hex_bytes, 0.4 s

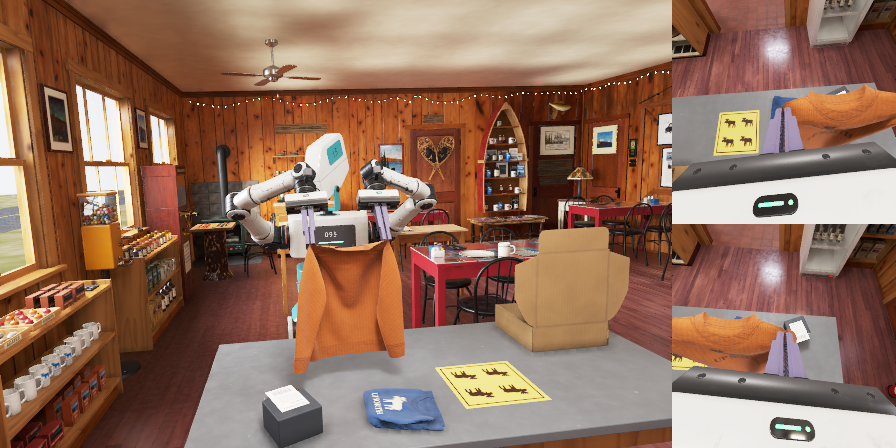R -83 219 1267, 8 76 -64, -100 5 -7, 4. L 141 220 1296, 9 76 -64, -98 -4 -18, 4. Base. Camera 672, 0 13 99, 100 4 0

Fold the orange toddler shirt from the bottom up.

9897E39278008977F8FFF9908179317EE8A17F4FFF800800800
